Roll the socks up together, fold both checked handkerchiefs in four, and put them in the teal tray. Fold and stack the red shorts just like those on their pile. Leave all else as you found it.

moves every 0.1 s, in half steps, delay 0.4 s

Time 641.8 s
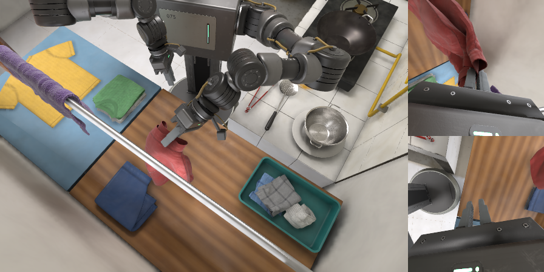C568 R468700386519594472488474404014e398616391 L469661308429556458464419453004e576634352

L485498494
hold
hold
hold
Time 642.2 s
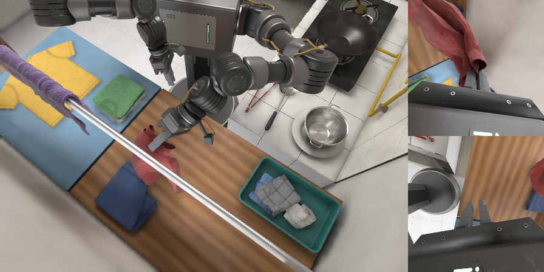C568 R468700386519594472488474404014e398616391 L461660305429556458464419453004e569633350

hold
hold
hold
hold
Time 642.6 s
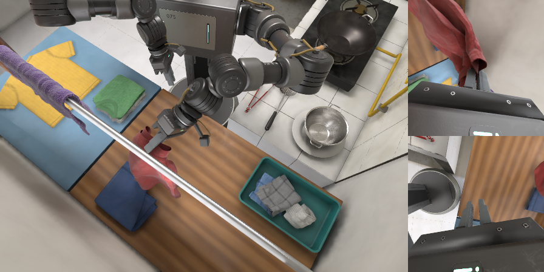C568 R468700387519594472488474404014e398616391 L460660305429556458464419453004e568633350

hold
hold
hold
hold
